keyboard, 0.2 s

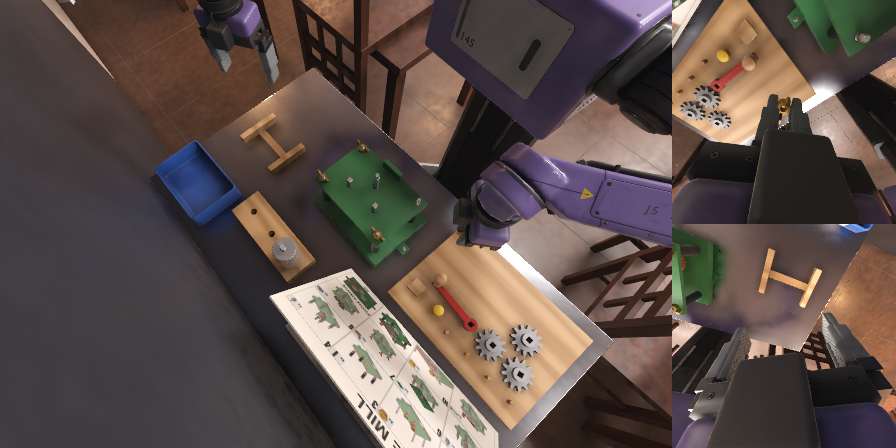R -200 470 502, 0 100 0, -94 0 34, 94. L 201 573 188, -1 100 1, 17 -1 98, 16. Base. Camera 736, -6 93 35, 100 6 0

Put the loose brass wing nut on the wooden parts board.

L> d6 f42 s6 e3 x16
